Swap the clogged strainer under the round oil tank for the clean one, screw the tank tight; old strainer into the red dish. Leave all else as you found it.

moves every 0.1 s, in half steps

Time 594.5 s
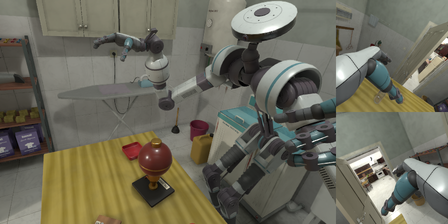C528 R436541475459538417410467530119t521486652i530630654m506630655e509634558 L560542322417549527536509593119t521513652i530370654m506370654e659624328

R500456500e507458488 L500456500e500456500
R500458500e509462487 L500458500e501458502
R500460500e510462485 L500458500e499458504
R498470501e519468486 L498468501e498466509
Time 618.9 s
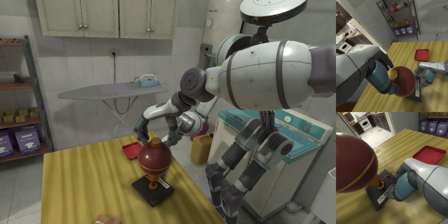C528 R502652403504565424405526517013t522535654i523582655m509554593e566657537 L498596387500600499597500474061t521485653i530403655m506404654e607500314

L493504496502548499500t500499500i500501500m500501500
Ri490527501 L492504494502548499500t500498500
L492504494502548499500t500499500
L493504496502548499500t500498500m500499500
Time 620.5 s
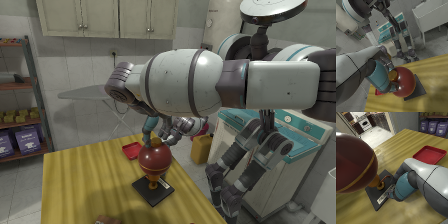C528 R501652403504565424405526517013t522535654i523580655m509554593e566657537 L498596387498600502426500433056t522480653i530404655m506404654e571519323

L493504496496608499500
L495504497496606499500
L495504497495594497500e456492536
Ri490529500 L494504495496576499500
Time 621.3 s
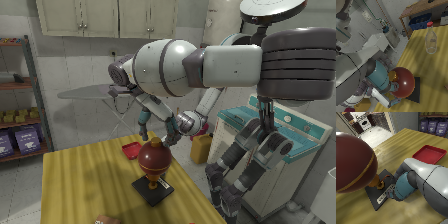C528 R501652403504565424405526517013t522535654i523580654m509554593e566657537 L498596387500600501402500520056t522480653i530404655m506404654e557516333

Ri490529501
L495508497
Ri490530501 L494512495
L494514495
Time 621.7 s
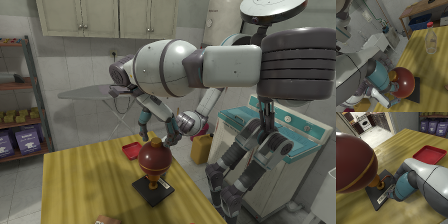C528 R502652403504565424405526517013t522535654i523581655m509554593e566657537 L498597387499600500402499520056t522480653i530404655m506404654e557516333

Ri490529500 L495514497
L495514497
L493516498
L493516496
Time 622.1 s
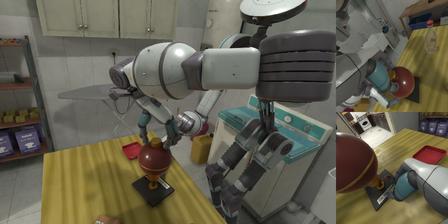C528 R501652403504565424405526517013t522535654i523580654m509554593e566657537 L498599387499600500402499520056t522480653i530404655m506404654e556517333

L495516497
L495516497
L495504497
Lm500499501
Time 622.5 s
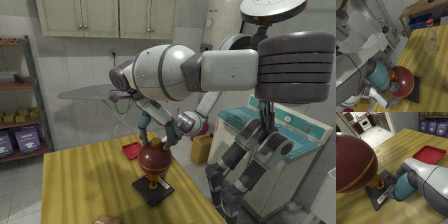C528 R502652403504565424405526517013t522535654i523581654m509554593e566657537 L498600387500600500402500520055t522480653i530404655m506404654e556517333

Ri490528501
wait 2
Ri490528501
L495502497
L495496497
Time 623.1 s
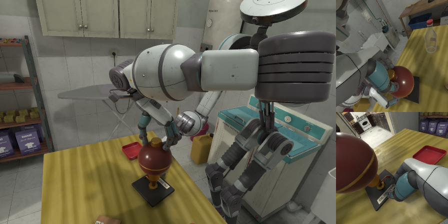C528 R502652403504565424405526517013t522535654i523581655m509554593e566657537 L498600387499600500402499520056t522480653i530404655m506403654e556517333

L495490497
Ri490528501 L495492497
hold
hold
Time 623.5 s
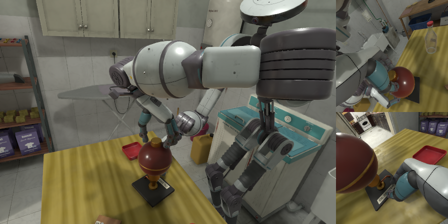C528 R502652403504565424405526517013t522535654i523580655m509554593e566657537 L498598387499600500402499520056t522480653i530404655m506403654e556516333

hold
Lt500497500i500503500m500503500
Lt500495500i500505500m500505500
Li500505500m500505500
Lt500496500i500505500m500505500
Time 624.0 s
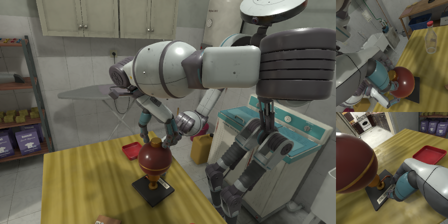C528 R502652403504565424405526517013t522535654i523580655m509554593e566657537 L498598387499600500402499520047t522476653i529409655m506408654e556516333

Lt500497500i500505500m500505500
Ri490529500 Lt500497500i500505500m500505500
Lt500496500i500505500m500505500
Li500505500m500505500
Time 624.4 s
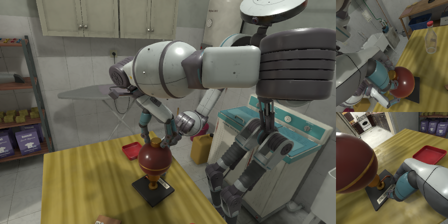C528 R501652403504565424405526517013t522535654i523580655m509554593e566657537 L498598387499600500402499520037t522472653i529416655m506415654e556516333

Lt500496500i500505500m500505500
Lt499496500i500501500m500505500
Ri490530500 Lt499496500m500505500
Lt500496499i500505499m500501499
Lt502482495i500515496m500505497
Lt503473492i500520494m500509496
hold
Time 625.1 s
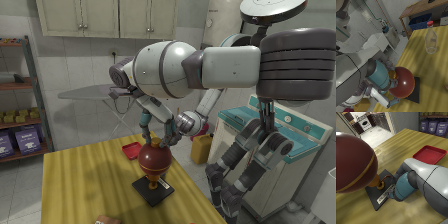C528 R502652403504565424405526517013t522535654i523581654m509554593e566657537 L498598387500600500402499520028t522467653i530419655m505419654e556516333

Lt502474492i499520494m501509497
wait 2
Ri490529501 L495502497499490498500
L495502497499476498500
Ri490528501 L495504497500456500500
